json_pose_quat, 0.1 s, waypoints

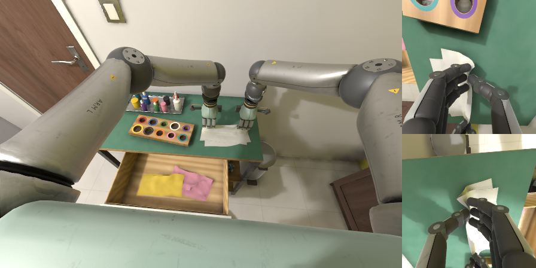R 619 -168 865, -2 0 -100, -100 -1 2, 0, tips 0 -8 144, 23 5 145, 0 9 147, -23 5 145. L 615 6 865, 0 -1 -100, 100 -1 0, 0, tips 0 7 144, 23 -5 145, 0 -11 147, -23 -5 145. Base. Head 5 56. Camera 128 5 1492, 55 5 -83, 9 -100 0
{"right": {"position": [0.619, -0.168, 0.865], "rotation": [0.009, 0.709, -0.705, -0.008], "gripper": 0.000, "thumb": [0.000, -0.008, 0.144], "index": [0.023, 0.005, 0.145], "middle": [0.000, 0.009, 0.147], "ring": [-0.023, 0.005, 0.145]}, "left": {"position": [0.615, 0.006, 0.865], "rotation": [0.004, 0.710, 0.705, -0.002], "gripper": 0.000, "thumb": [0.000, 0.007, 0.144], "index": [0.023, -0.005, 0.145], "middle": [0.000, -0.011, 0.147], "ring": [-0.023, -0.005, 0.145]}, "base": [0.000, 0.000, 0.000], "head": [0.088, 0.977]}

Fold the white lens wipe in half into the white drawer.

{"right": {"position": [0.602, -0.169, 0.886], "gripper": 0.001, "thumb": [0.000, -0.003, 0.142], "middle": [0.000, 0.005, 0.145], "ring": [-0.023, 0.004, 0.145]}, "left": {"position": [0.601, 0.007, 0.886], "rotation": [0.001, 0.713, 0.701, -0.007], "gripper": 0.001, "thumb": [0.000, 0.002, 0.142], "index": [0.023, -0.007, 0.146], "middle": [0.000, -0.005, 0.145]}, "base": [0.000, -0.001, 0.000], "head": [0.079, 0.975]}
